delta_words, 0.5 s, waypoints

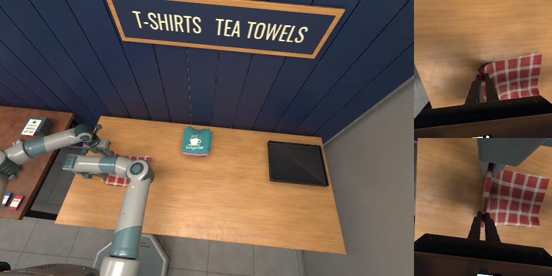R -558 1108 326, 12 99 7, 99 -12 -4, 11. L -555 1107 449, 13 99 -7, 99 -13 -3, 13. Base. Camera 1970, 3 88 47, 100 -4 0

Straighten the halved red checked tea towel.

R right 28 up 206 away 1 ccw 5 tipright 10 close 5 L right 19 up 206 away 1 ccw 5 tipright 11 close 6 B500500500
